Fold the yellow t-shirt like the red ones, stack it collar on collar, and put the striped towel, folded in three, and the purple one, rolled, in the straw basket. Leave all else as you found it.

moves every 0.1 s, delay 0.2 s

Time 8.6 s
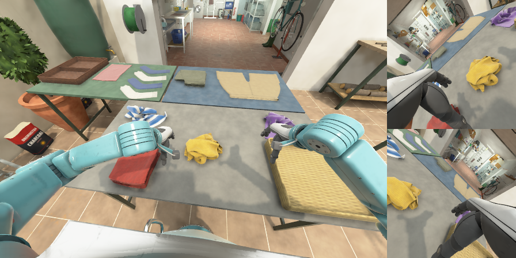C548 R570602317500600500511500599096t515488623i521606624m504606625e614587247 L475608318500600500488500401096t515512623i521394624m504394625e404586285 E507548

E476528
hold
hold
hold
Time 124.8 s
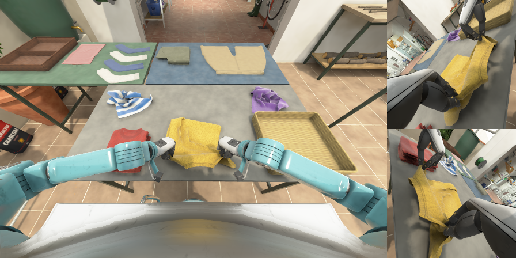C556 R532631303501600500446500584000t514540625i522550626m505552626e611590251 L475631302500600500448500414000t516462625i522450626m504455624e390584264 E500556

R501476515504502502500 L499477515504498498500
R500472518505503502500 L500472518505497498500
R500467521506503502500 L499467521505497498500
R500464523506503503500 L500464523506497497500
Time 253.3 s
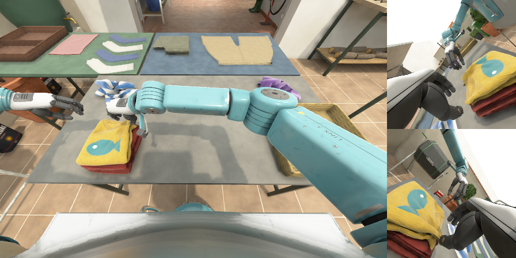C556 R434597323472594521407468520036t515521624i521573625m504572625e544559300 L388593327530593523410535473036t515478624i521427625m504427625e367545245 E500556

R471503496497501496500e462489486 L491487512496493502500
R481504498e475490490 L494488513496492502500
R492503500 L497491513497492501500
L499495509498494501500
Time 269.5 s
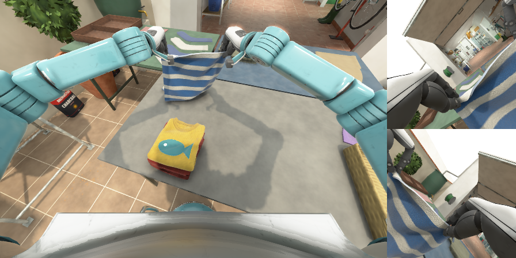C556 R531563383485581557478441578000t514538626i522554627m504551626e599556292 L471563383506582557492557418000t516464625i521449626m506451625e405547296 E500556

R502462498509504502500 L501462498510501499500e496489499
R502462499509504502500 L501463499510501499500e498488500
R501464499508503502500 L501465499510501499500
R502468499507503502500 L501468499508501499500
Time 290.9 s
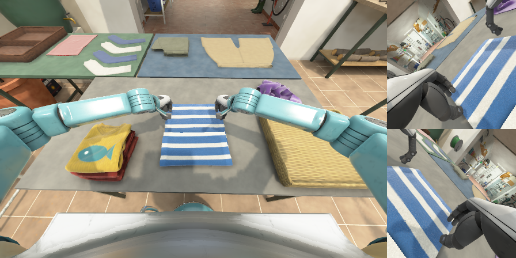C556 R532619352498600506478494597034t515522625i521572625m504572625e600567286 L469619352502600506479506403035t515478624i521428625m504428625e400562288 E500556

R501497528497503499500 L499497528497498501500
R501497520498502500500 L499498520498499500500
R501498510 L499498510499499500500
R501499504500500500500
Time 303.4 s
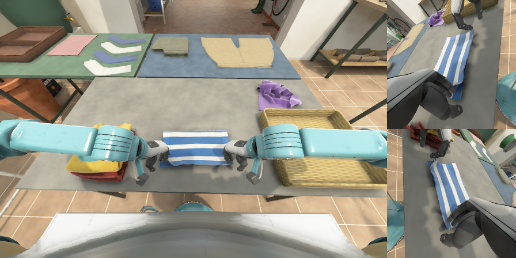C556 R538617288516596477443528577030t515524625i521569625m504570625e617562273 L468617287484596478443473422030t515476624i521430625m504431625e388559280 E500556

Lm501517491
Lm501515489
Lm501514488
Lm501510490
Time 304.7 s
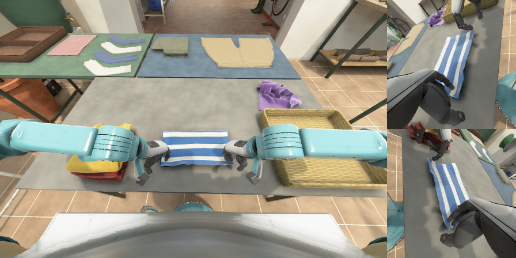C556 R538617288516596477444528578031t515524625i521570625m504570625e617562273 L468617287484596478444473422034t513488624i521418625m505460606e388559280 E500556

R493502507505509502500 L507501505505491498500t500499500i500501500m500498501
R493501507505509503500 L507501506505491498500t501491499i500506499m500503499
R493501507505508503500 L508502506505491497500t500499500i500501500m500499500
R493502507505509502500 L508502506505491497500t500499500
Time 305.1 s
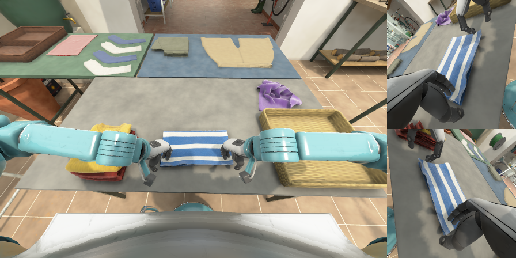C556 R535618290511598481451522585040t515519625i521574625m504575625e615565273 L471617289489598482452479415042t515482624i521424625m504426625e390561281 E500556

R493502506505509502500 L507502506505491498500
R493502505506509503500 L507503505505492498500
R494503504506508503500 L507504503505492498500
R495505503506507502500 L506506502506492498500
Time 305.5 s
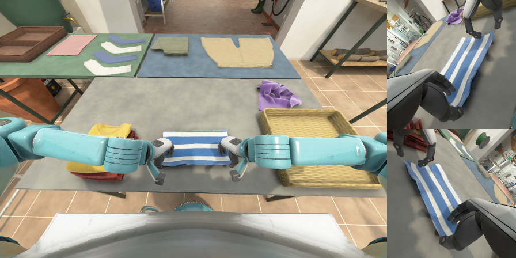C556 R532619294505599487462514592040t515519625i521574625m504575625e612569274 L474618292494599488463487408039t515480624i521426625m504426625e394565282 E500556

R496508501507507502500e494510499 L504508501507493498500
R497510499508507502500 L503510499508494498500
R497511499508506502500 L503511498508494498500
R498511499507506501500 L503511499508494498500e507513496
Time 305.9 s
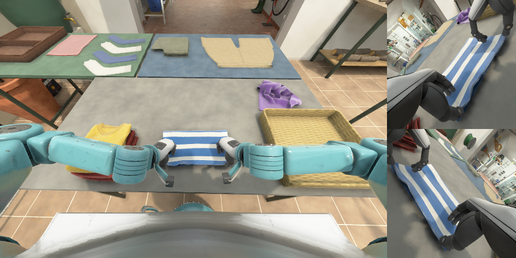C556 R529621295501600496473504596040t515519625i521574625m504575625e610574274 L477621294498600496473496404040t515480624i521426625m504425625e398571282 E500556

R498510499506505501500 L502510499506495498500e506510497
R498510499504503501500 L501510499504497499500
R499510499 L501510500
R500509500501500500500 L500509500
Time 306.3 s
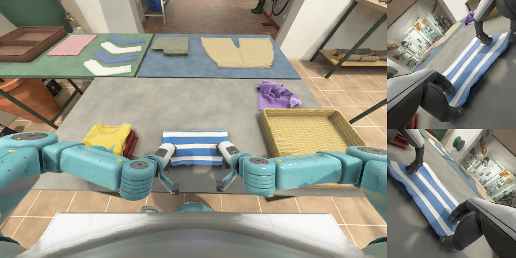C556 R528625295499600507481493598040t515519625i521574625m504575625e607579271 L478625293501600507481507402040t515480624i521426625m504425625e400577280 E500556

R500507500 L500506500
R500505500 L500505500
hold
hold
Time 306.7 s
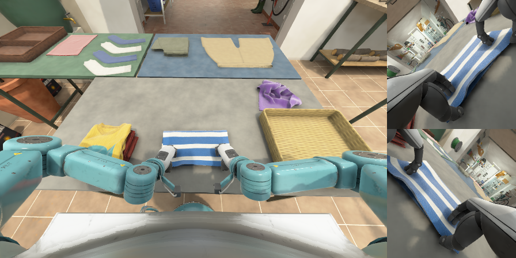C556 R528628295498600509482491598040t515519625i521574625m504574625e607581270 L478628294501600509482509402040t515480624i521426625m504426625e401578279 E500556

hold
R500502501501500500500t500507500i500496501m500496501 L500502501501500500500t500496500i500505500m500504500
R500502501503500501500i500496500m500496500 L500502501503500499500
R500502502504500501500t500507500i500496500m500496500 L500502502504500499500m500504500
R500502501503500501500t500506500i500494500m500495500 L500502501504500500500t500496500i500505500m500504500
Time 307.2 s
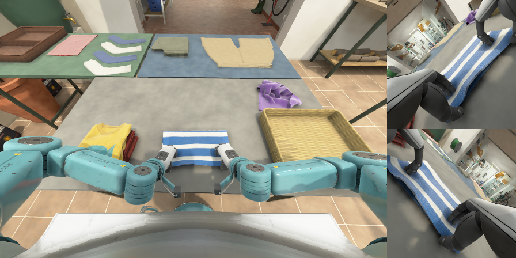C556 R528629295498599510482489598038t515520625i521573625m504574625e607581270 L478629294502599510483510402038t515480624i521427625m504427625e401579279 E500556

R500502502502500500500t500506500 L500502502i500505500m500504501
R500502502i500495500m500495500 L500502502500500500500t500496500i500505500m500504501
R500502503t500506500i500493500m500495500 L500501503t500496500i500505500m500504500
R500502503t500507500m500495500 Lt500496500i500506500m500505500
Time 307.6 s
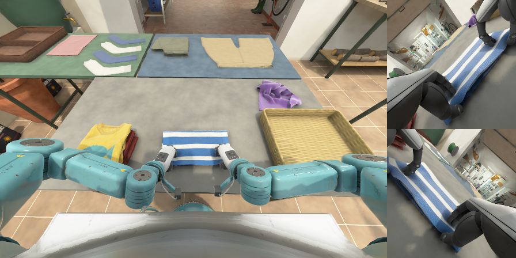C556 R528629296497599516483484597026t515527625i521568626m504569625e607582269 L478629295502599516483516403029t515475624i521432625m504432625e401580278 E500556

R500502503t500507499i500493500m500495500 L500502503t500496500i500506500m500505500
R500502502t499508499i500492499m500494500 L500502503t500495500i500506500m500505500
R500503502t499508499i500492499m500494500 L500502503i500507500m500505500
R500503503i500491499m500494499 L500503502t499494500i500507500m500505500
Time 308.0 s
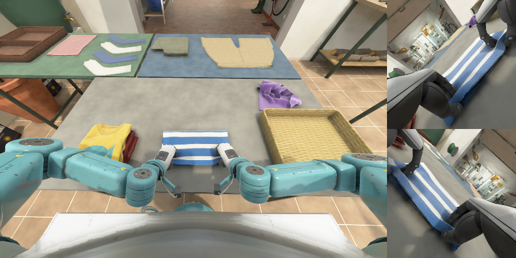C556 R527628298497599516483484597017t516531625i521563626m504565626e607582269 L479629296503599516483516403021t516472624i521437626m504436625e401579279 E500556

Rt499502499i500497499m500493499 L500503502t499493499i500508499m500506499
R500503502m500493499 L500503502t499498499i500509498m500506499
R500503502t499506498i500495498m500498499 L500503502i500507499m500507499
Rt501521494i499487496m501495497 Lt500490498i499507498m500503499
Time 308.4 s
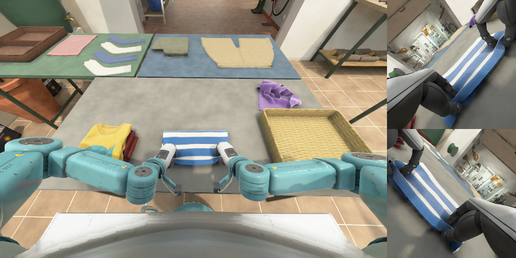C556 R527628299497599516483483597012t516532626i521558627m504561626e607582270 L479628297503599516483516403016t516472625i521442627m504439626e401579279 E500556

Rt503535486i499478491m501491495 Lt502474492i499515493m501506496
Rt505543479i498473487m501487494 Lt504462484i498522488m501510494
Lt504461481i498523487m501512494
Lt503465482
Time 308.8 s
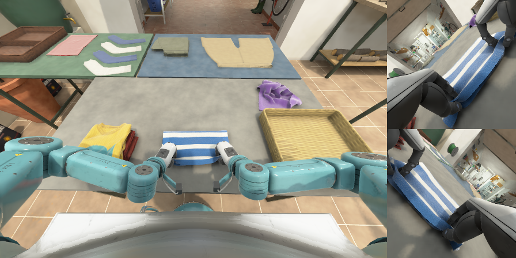C556 R527628299497599516482484597007t515535625i520556625m504559625e607582270 L479628298503599516483516403008t516468624i521449625m504442625e401579279 E500556

hold
Ri498474487 Lt504465482i498525487m500509496
Rt504539479 Lt504464482m500510496
R500502500499500500500 L499502500i498526487
R500500501498500500500 L499499500498500501500t504463481m500511495
R500496502497500500500 L499495501497500501500i497527486e501494505
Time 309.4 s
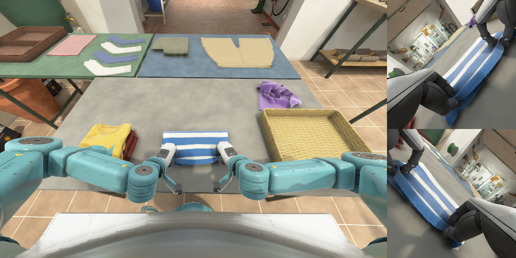C556 R527628299497599516483484597004t516537625i521555626m505557625e607582270 L479628298503599516483516403002t516464624i521448625m505446624e401579279 E500556

R500491503496500499500 L500492502496500501500e501491507
R500487504496500499500m500489495 L500488504497500501500t504462481m501510495
R500485505497500499500 L500484506497500500500
R500483507497500500500 L500482508497500500500t504461480m502510495
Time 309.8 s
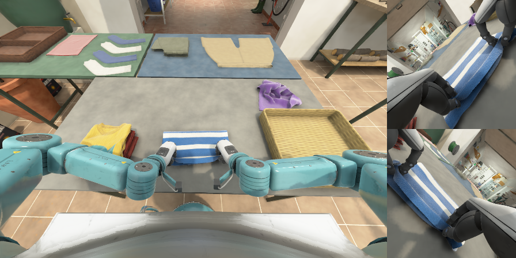C556 R527626300497599513483487598004t516536625i521554626m505557624e607580271 L479626298502599513483513402001t516465624i521449626m503448624e401577281 E500556

R500481510497500500500t504540479e499488512 L500482509497500501500i496527486
R500481511498500499500e499486513 L500482510497500501500
R500481511498500499500e498488512 L500481511m500511495
R500483509498500500500e499490509 L500483510498500500500
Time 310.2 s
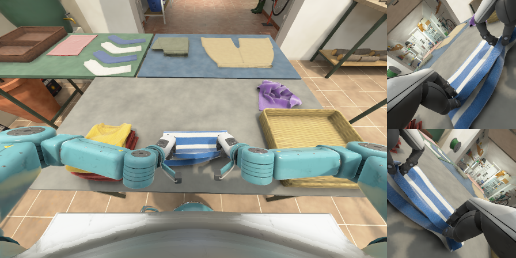C556 R527619302498600508483492598004t516536625i521554626m505556624e607576275 L479619301501600509483509402001t516465624i522449626m505448624e401573283 E500556

R500488507 L500487507
R500492505499500499500 L500492504t504460479i496527485
Lm500511494
hold
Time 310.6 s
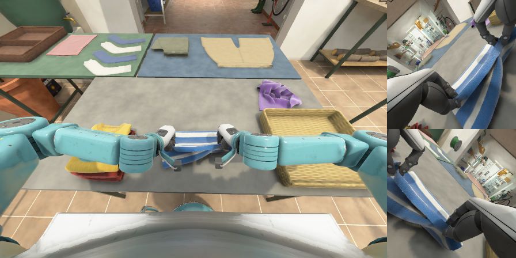C556 R527612306498600506482494598004t516536625i521554626m505556624e606572279 L479612304501600506483506402001t516465625i522450626m505449624e401568286 E500556

hold
Lt504459479
L500500500
R500502499 L500502500
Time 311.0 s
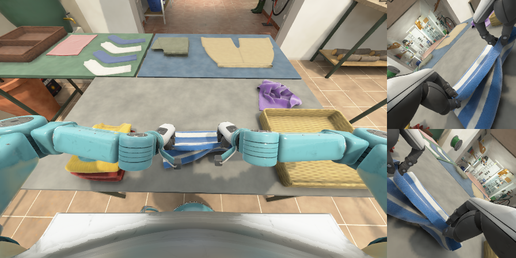C556 R527611307499600505482495598004t516536625i521554626m505556624e606571279 L479611305501600506483506402001t516465625i522450626m503449624e401568286 E500556

R500505497 L500505498
R501510495 L500510495
R500515492 L500514492
R500517490 L500517490e501507496
R500518490 L500518490
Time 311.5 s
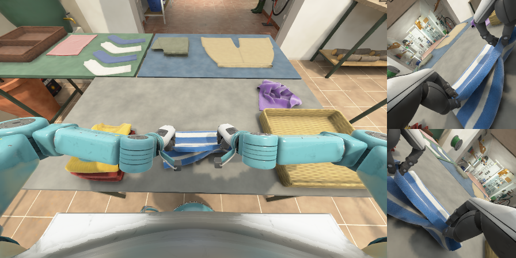C556 R527614305499600505482495598004t516536625i521554626m505556624e606574278 L479614303501600506483506402001t516465625i522450626m503449624e401570285 E500556

R501517491 L500517491
R500515492 L500515492
R500513493 L500513493
R500511494 L500512494
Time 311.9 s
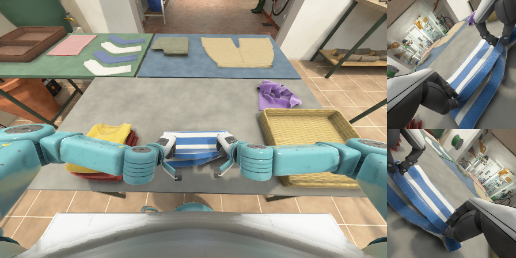C556 R527621302499600505482495598004t516536625i521554626m505556624e606577275 L479621300501600506483506402001t516465625i522450626m503449624e401573283 E500556

R500510495 L500510495
R500508497 L500507496
R500505498 L500504498
hold
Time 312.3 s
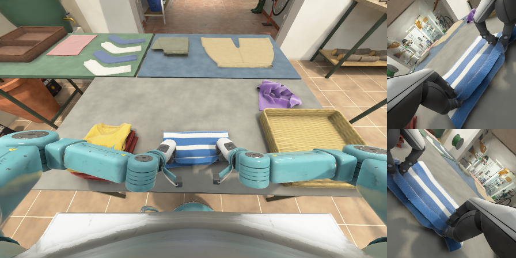C556 R527626299499600505482495598004t516536625i521554626m505556624e606579273 L479626297501600506483506402001t516465625i522450626m503449624e401576281 E500556

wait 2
Rt503535482i498479489m500493496 Lt503465483i497522488m502507496
R500500500t501512495i500498498m499507500 Lt501487494i499501498m501491500
Rt499483500i500520500m499523501 Lt499515500i500476501m500473502
Rt498472500i499525500m499527501 Lt499527500i500471500m501469501
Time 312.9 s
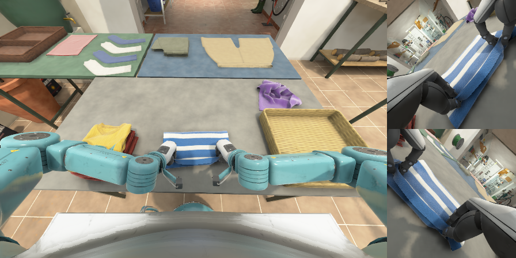C556 R527627298499600505482495598004t516536625i521554626m505556624e606580272 L479627297501600506483506402001t516465625i521450626m503449624e401577281 E500556

Rt499469499i499529499m500525500 Lt499532500i499472499m501474500
Rt500481499i499522499m500511500 Lt500519500i499474497m501488500
Rt500494499i500509500m500503500 Lt500506500i499486498m500496500
Ri501500500 Lt500499500i500496500
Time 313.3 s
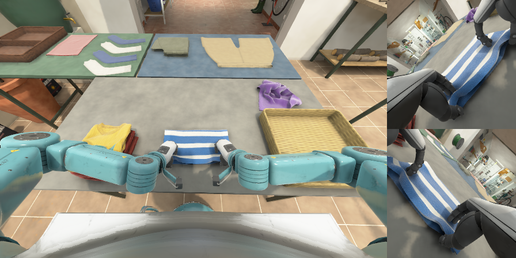C556 R527627298499600505482495598057t515511625i521581625m504584625e606580272 L479627297501600506483506402055t515489625i521421626m504417625e401577281 E500556

R500499500t500502500m500499500 L500499500i501504501
Ri500497500
R500498500 L500498500
Li500501500
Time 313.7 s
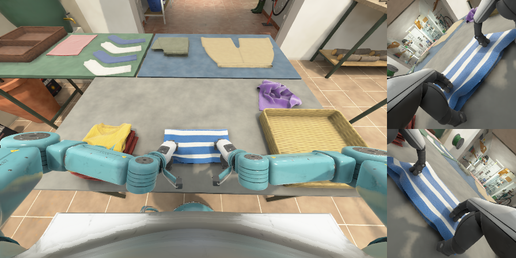C556 R527627298499600505482495598061t515509624i522585625m504585625e606580272 L479627297501600506483506402061t515491624i521414625m504415625e401577281 E500556

R500498500 L500498500
L500498500
R500498500 L500498500
R500498500 L500498500
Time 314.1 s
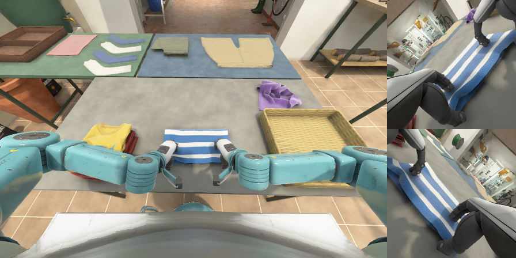C556 R527626298499600505482495598060t515509624i521584625m504584625e606580272 L479626297501600506483506402061t515491624i521415625m504415625e401576281 E500556

R500498500 L500498500
R500498500 L500498500
L501498500
R500498500 L501498500
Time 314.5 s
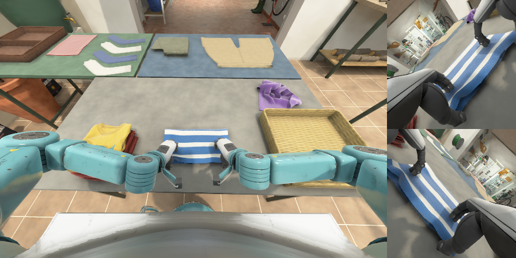C556 R527625298499600505482495598060t515509624i521584625m504584625e606579273 L479625297501600506483506402061t515491624i521415625m504415625e401576281 E500556

L500498500
R500498500
R500498500 L500499500
R500498500 L500498500
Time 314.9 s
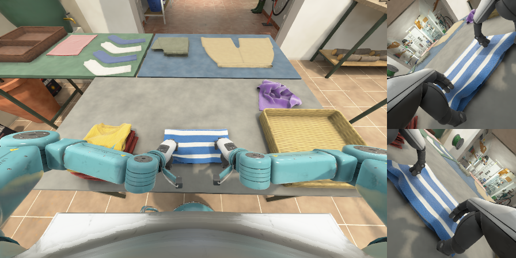C556 R527625298499600505482495598060t515509624i521584625m504584625e606579273 L479624297501600506483506402061t515491624i521415625m504415625e401576282 E500556

L500498500
R500499500 L500499500
R500499500e501496502
Re501496502
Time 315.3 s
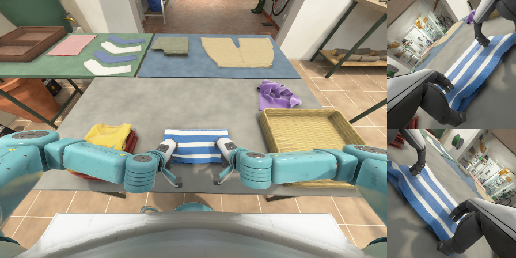C556 R527624298499600505482495598060t515509624i521584625m504584625e606579273 L479624297501600506483506402061t515491624i521415625m504415625e401576282 E500556

L500500500
hold
hold
R500502501501500501500 L500502501501500500500
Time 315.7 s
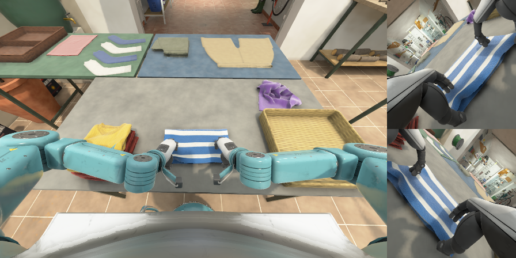C556 R527624298499600505482495598060t515509624i521584625m504584625e606578274 L479624297501600506483506402061t515491624i521415625m504415625e401576282 E500556

R500504502503500501500 L499504502502500500500
R501507502504500501500 L499507503503500499500
R501509503504500501500 L499509503504500499500
R501509502 L499509502503500500500e500502499
R501508501501500500500 L500508501
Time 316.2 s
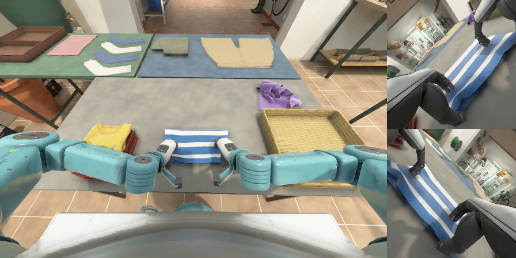C556 R527625299498600509483491598060t515509624i521584625m504584625e607579272 L479625298502600508483508402061t515491624i521415625m504415625e401576281 E500556

R500506500 L500506501
R500504500 L500504499
hold
L500502500500500500500
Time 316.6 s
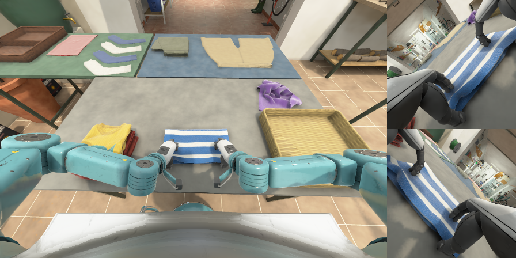C556 R528629300498599511483489598060t515509624i521584625m504584625e607580271 L479629298502599511483511402060t515491624i521415625m504416625e401577280 E500556

hold
L500501500i500501500m500501500
R500501500500500500500 Li500501501
hold
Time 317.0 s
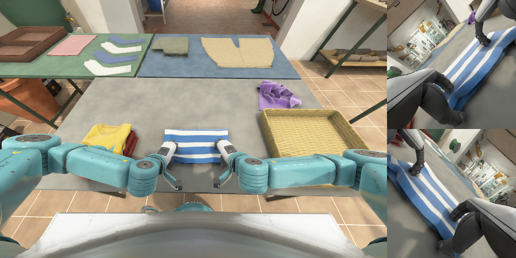C556 R528629300498599511483488598059t515509624i521584625m504584625e607580271 L479629298502599512483512402061t515491624i521415625m504415625e401578280 E500556

hold
R500501501t500505500i500495500m500495500 L500501501t500495500i500504500m500505500
R500501502 L500501502i500503499
R500501503500500500500t500505500i500495500 L500501503500500500500t500495500i500503499m500505500
R499501502t500504500i500495500m500495500 L500502502t500496500i500505500m500505500
R499501502501500500500t500504500i500495500m500495500 L500502502501500500500t500496500i500505500m500505500
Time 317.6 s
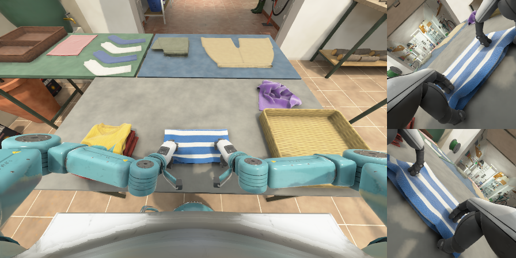C556 R528629300498599512483488598053t515513624i521581625m504581625e607580271 L479629299502599512483512402054t515487624i521418625m504418625e401577280 E500556

R500502502t500504500i500495500 L500501502t500496500i500505500m500505500
R500502501501500500500t500504500i500495500m500495500 L500501501501500500500t500496500i500505500m500505500
R500501501502500500500t500504500i500495500 L500502502501500499500t500496500i500505500m500505500
R499501502i500495500m500495500 L500502502501500499500t500496500i500505500m500505500
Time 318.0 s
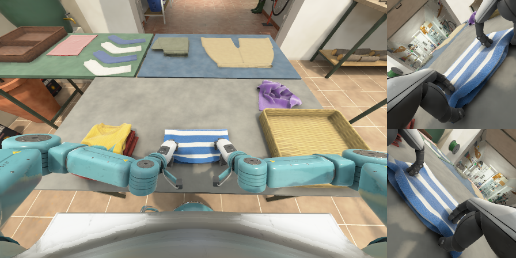C556 R527629302498599513483487598045t515517624i521577625m504577625e607581271 L479629300502599513483514402046t515483624i521422625m504423625e401578280 E500556

R499502502501500501500t500504500i500495500m500495500 L500501501502500500500t500496500i500505500m500505500
R500502502502500501500i500495500m500495500 L500502501502500500500t500496500i500505500m500505500
R500502501503500501500t500504500i500495500m500495500 L501502502502500500500t500496500i500505500m500505500
R500502501503500500500t499504500i500494500m500495500 L500502502502500500500t500496500i500505500m500505500
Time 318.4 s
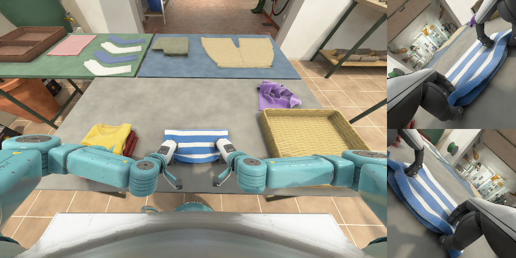C556 R527629303497599516483484597037t516520624i521572625m504572625e607581270 L479629301503599517483517403037t515479624i521427625m504427625e401578280 E500556

R500502502503500500500i500494500m500495500 L500502502503500499500t500496500i500506500m500505500
R500503502503500501500t500504500i500494500m500495500 L500502501504500499500t500496500i500506500m500505500
R500503502504500501500t500504500i500493500m500495500 L500502501504500500500t500495500i500506500m500505500
R500503502506500501500t500505500i500493500m500495500 L500503501505500500500t500495500i500507500m500506500
